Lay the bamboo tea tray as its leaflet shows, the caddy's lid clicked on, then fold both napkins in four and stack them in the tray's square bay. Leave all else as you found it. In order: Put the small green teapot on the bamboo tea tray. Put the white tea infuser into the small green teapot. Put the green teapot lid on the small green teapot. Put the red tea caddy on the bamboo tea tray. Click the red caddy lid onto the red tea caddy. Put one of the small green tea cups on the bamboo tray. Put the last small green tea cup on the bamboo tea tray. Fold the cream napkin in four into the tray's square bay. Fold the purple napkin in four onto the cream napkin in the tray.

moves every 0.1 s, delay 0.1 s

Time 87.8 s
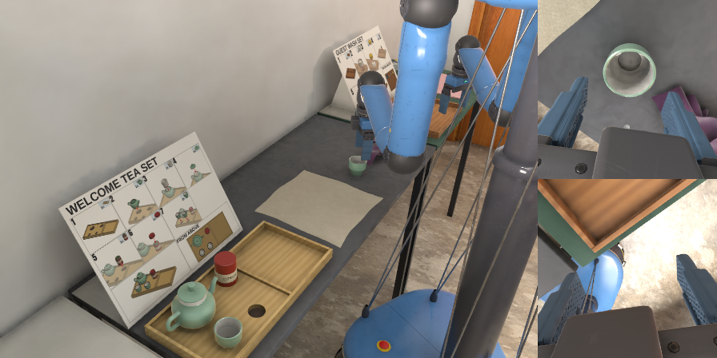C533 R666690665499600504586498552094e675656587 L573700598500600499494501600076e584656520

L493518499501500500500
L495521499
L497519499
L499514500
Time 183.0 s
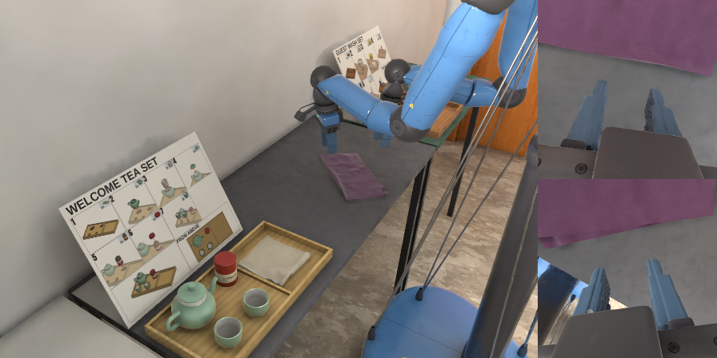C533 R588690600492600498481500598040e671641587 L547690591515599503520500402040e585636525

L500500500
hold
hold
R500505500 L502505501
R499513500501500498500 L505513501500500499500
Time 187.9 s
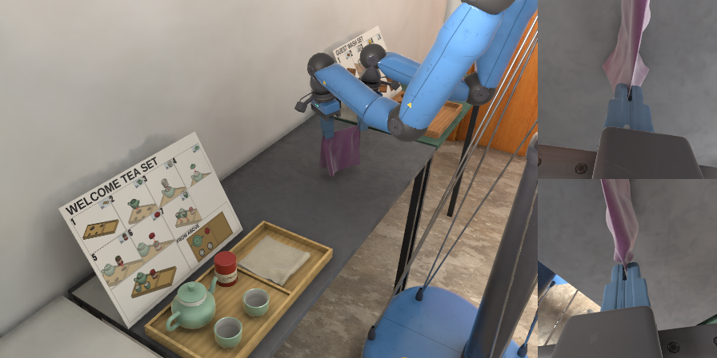C533 R567679606497600499450499586003e645639592 L541679591515598509550500413003e583635525

R465493511499483501500 L476492495499482501500
R464493511499483501500 L476493496499482501500
R464492510500482501500 L477494496499482501500
R466493509500483500500 L479494496500483501500
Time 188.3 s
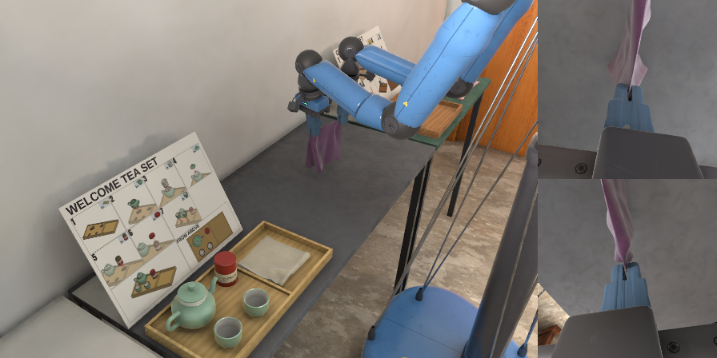C533 R554676611497600497431500572003e630634596 L531676589512599511570500428003e578633526

R470494507499486500500 L482494497500486501500
R479495505499490501500 L487495498499490500500
R488496503500494501500 L493497499499494500500
R495498501500497501500 L498499499500497501500
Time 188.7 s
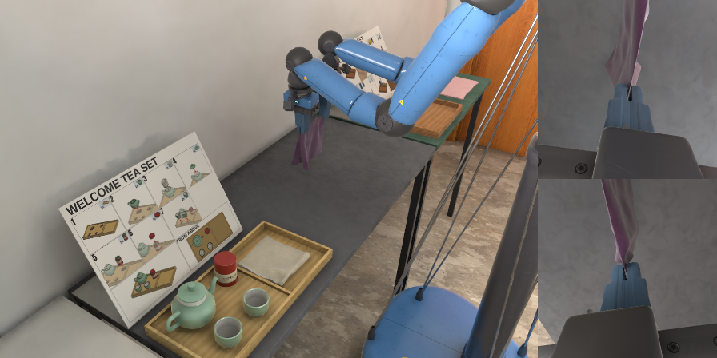C533 R541674614497600495418500557003e620629599 L524674588509599513582500443003e575632526

L500499500
hold
hold
hold
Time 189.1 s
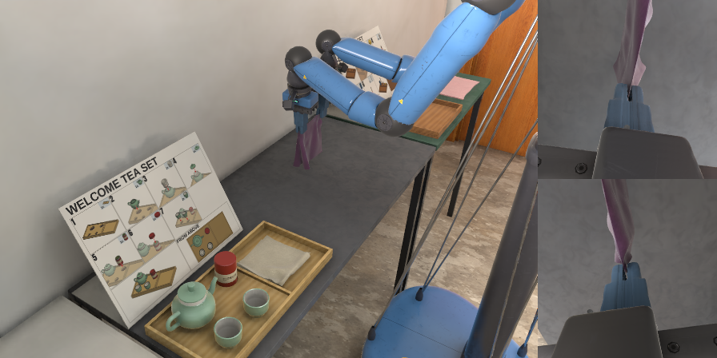C533 R541674614497600495417500556003e620629599 L524674588508599513583501444003e576632526

hold
hold
hold
hold
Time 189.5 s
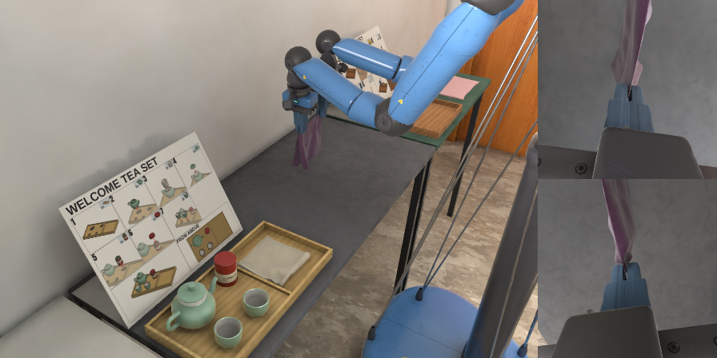C533 R541674614497600495417500556003e620629599 L524674588508599513583501444003e576632526

hold
L500500499
B500501500
B500506500
B499513500
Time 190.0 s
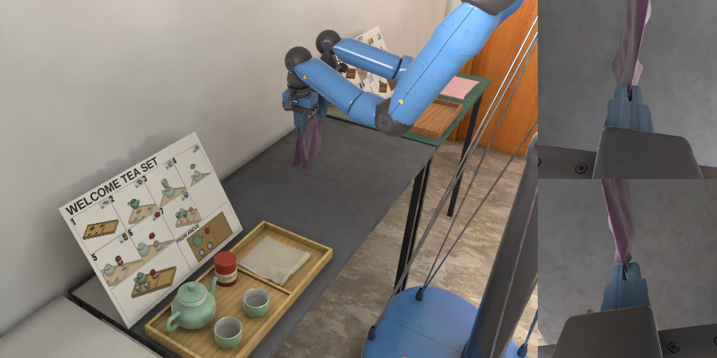C533 R541674614497600495417500556003e619629598 L524674588508599513583501444003e575633525

B498520500
B498526500
B498532500
B497538500
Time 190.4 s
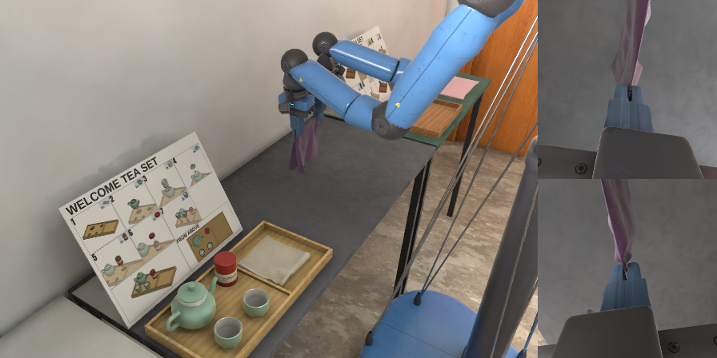C533 R535674604496600495417500556003e614629588 L518674578508599513583501444003e570632516

B497543500
B497547499
B497551499
B496554500
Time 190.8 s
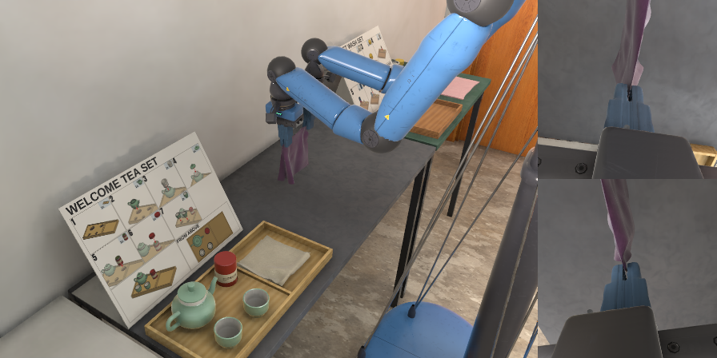C533 R526674588497600495417500556003e603629571 L509674563508599513583501444003e559632498

B496556500
B496558500
B496558500
B496557500
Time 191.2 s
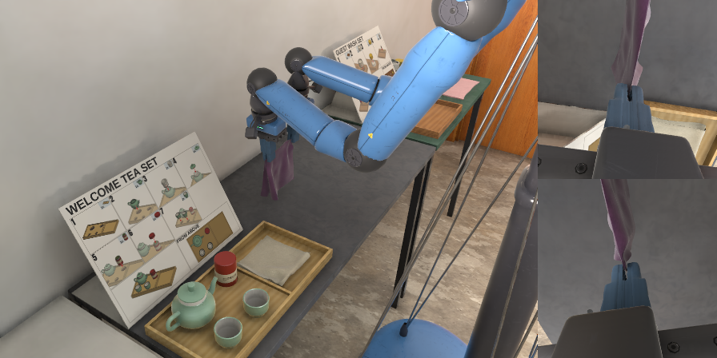C533 R513674566497600495417500556003e591629548 L496674540508599513583501444003e546632476

B496556499
B496555499
B496551500
B497547500
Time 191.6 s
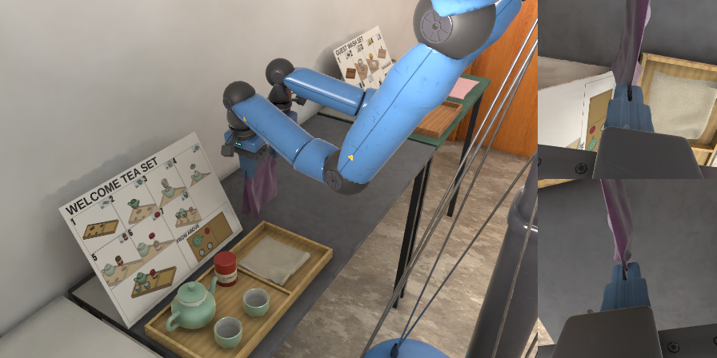C533 R501674545497600495418500557003e579629527 L484674519508599513583501444003e534632455

B497543500
R501500502 B497539500
B498533500
B499526500
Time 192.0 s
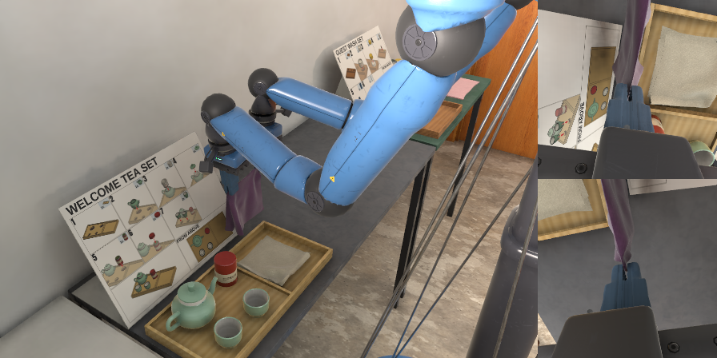C533 R491674527497600496418500557003e570629512 L473674501508599513583501444003e525633440

B499520500
B499513500
B499506500
hold
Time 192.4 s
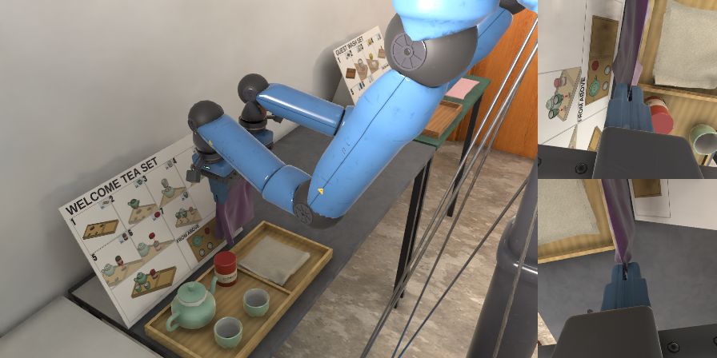C533 R488674522497600496418500557003e567629507 L470674496508599513583501444003e522633434

hold
hold
hold
hold
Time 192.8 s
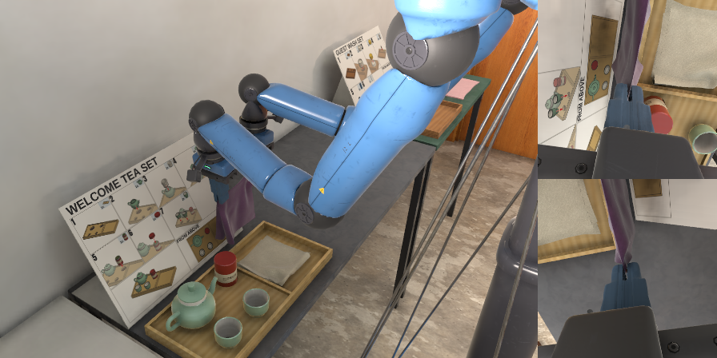C533 R488674523496600495418500557003e567629507 L471674497508599513583501444003e522632435

R500503499501500502500 L500503499501500502500
R502507499503500504500 L502506499502500504500
R506512497505499507500 L506511498504499507500
R511515495506499509500 L511515496506499509500
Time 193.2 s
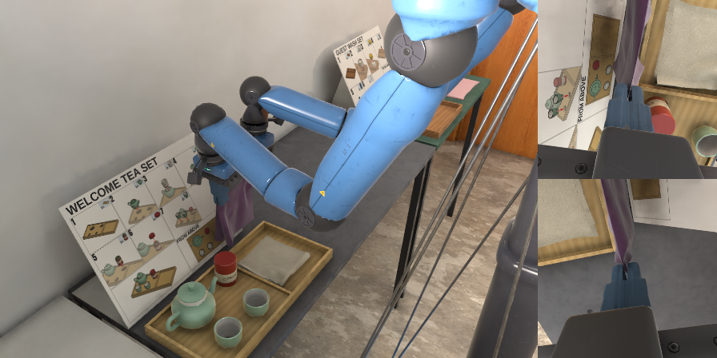C533 R489677522491600499417493556003e571632505 L471677496502599516583507444003e526635431

R518511490506500508500 L519512490506500508500
R524506484505500506500 L524506484504500506500
R526507482503500505500 L526507482503500505500
R525511483502500504500 L525510483503500504500
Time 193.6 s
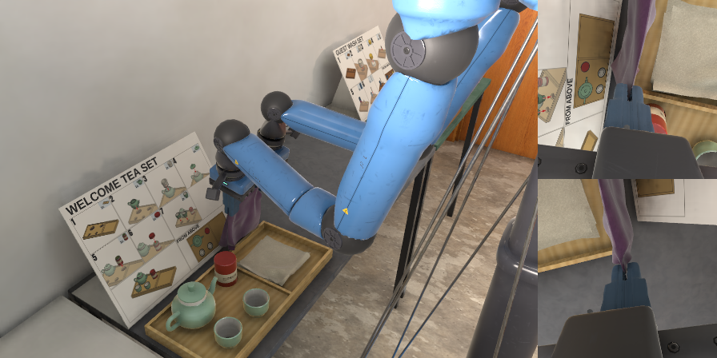C533 R498681516481598507419480555003e587638500 L481681490492597523581520445003e539640419

R523516485503500504500 L523516485503500504500
R521520487503500504500 L521520487503500504500
R520522488503500504500 L520522488503500504500
R519523488503499504500 L519523488503500504500
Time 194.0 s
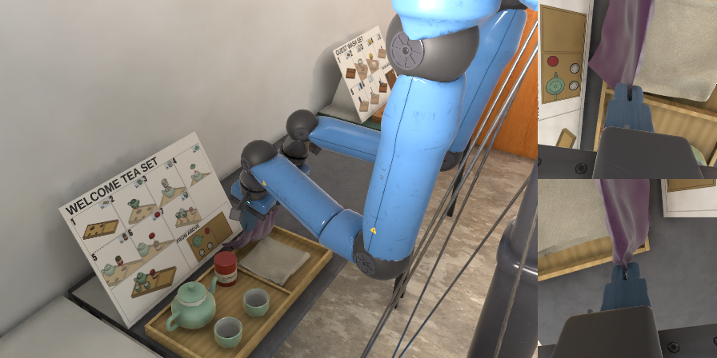C533 R508690509475596511420473554003e602641497 L491690484487595528580527446003e551641407

R519523487502499505500 L519523487503500504500
R519523487502500505500 L519522487503500505500
R520523487503500504500 L520522487503500505500
R520523488503500504500 L520523487503500504500
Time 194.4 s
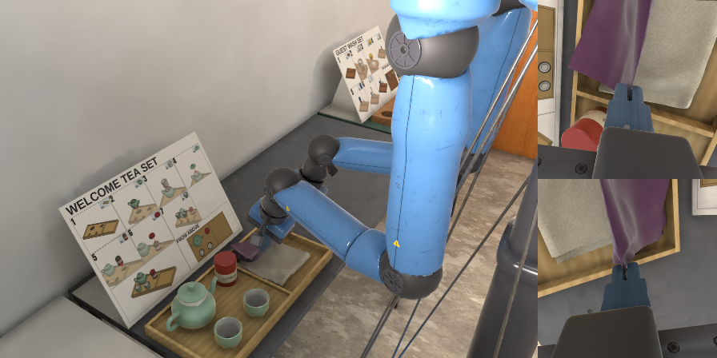C533 R516700504468594515422465552003e614641497 L499700478480593532578535448003e559640396

R519523488502500504500 L519523487503500504500
R518521488502500504500 L518522488502500504500
R514516491502500504500 L514517491502500503500
R509511494 L509511494502500502500
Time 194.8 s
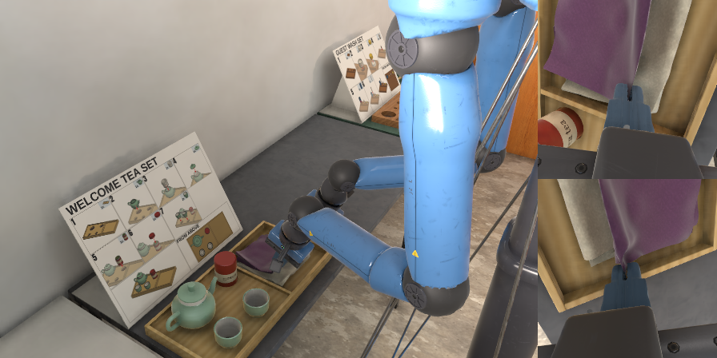C533 R524709499463591519425459551003e623640498 L507709473475590536576541449003e564638387

R505505497501500501500 L504505497
L501501499
hold
R500500501
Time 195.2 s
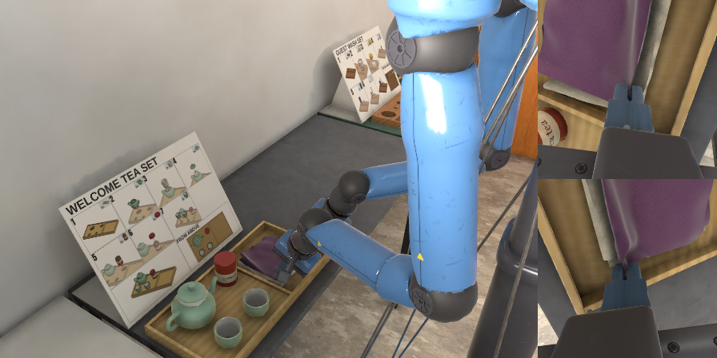C533 R525710498462590520425457551003e624640499 L508710472474589536575542450003e564637386

hold
R500500500
R500500500500500500521 L500500500500500500521
hold
hold
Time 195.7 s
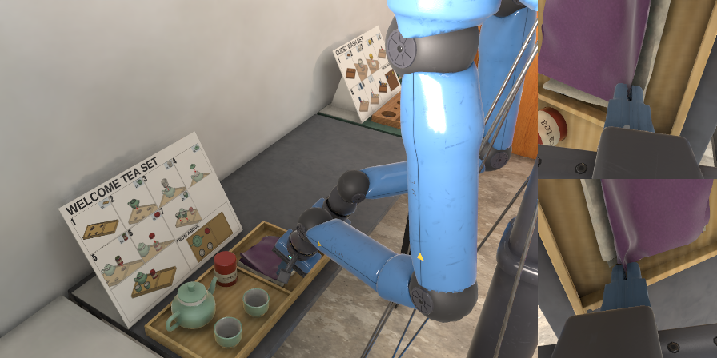C533 R525710498462590520425458551005e624640499 L508710472474589536575542449003e564637386

hold
hold
hold
hold
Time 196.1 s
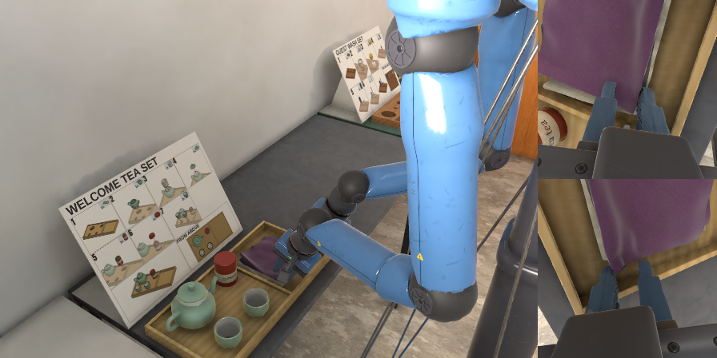C533 R525710498462590520425458551024e624640499 L508710472474589536575542450024e564637386

hold
R501495499499500499500 L502495499
R503489498 L503489498499500499500
R506482499499500498500 L504482496498500498500
R509476501498500497500 L504477494498500497500
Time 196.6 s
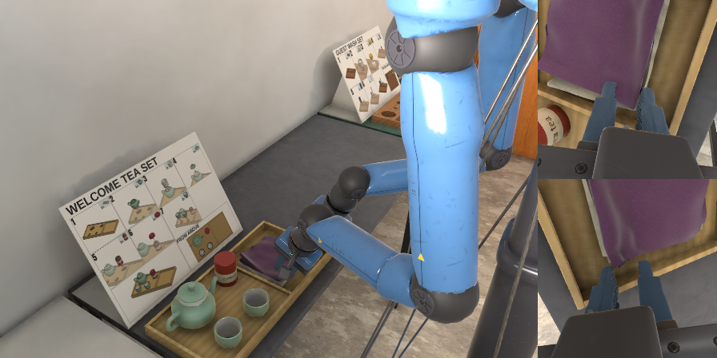C533 R527704498464592518424460551024e626640499 L509704471476591535576540449024e565637384

R512473505497500495500 L504475492497500496500
R516473510496500492500 L502475491494500495500
R521473518495500489500 L500474488491499493500
R525473525494501487500 L498472485488499491500
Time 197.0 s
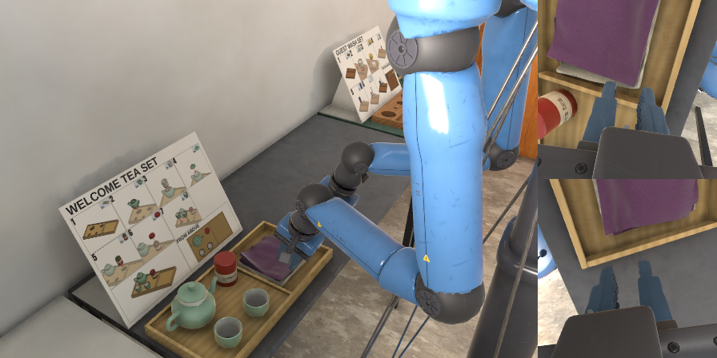C533 R534694502474596512420472553024e629639497 L510694467483595527579530446024e566637385

R527473528494501487500 L497472483486499491500
R526473528494500487500 L496472482486499491500
R524475525495500488500 L497474483488499492500
R521479522496501490500 L497478486490499493500
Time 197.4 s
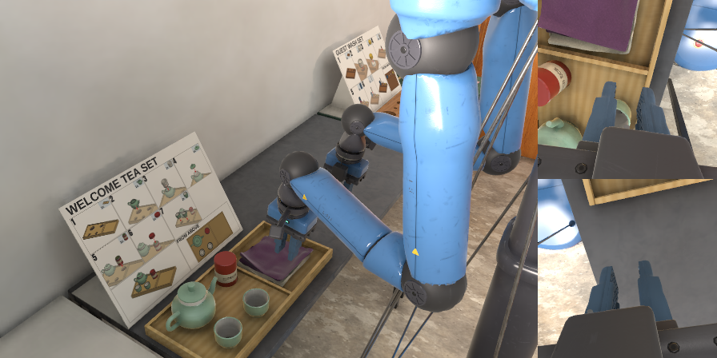C533 R547681514494600502417494555024e626640493 L508681458496600507582507444024e562639394

R515486516498501493500 L498484490493499495500
R508491510499500496500 L498491494496499497500
R504496505 L499496497
R501499501500500499500 L500499499499500500500
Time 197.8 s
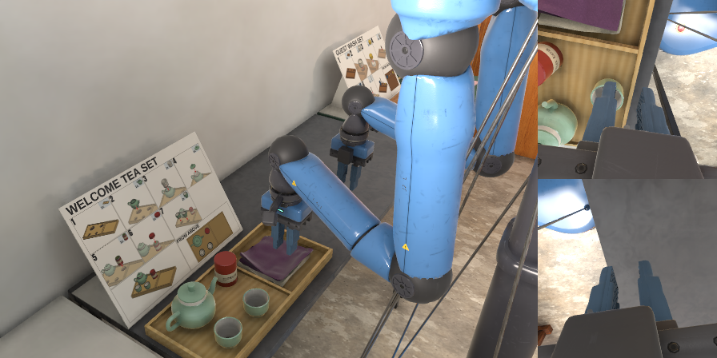C533 R550677518498600500417499556024e623640492 L508677456500600502583501444024e559640398

hold
hold
hold
hold
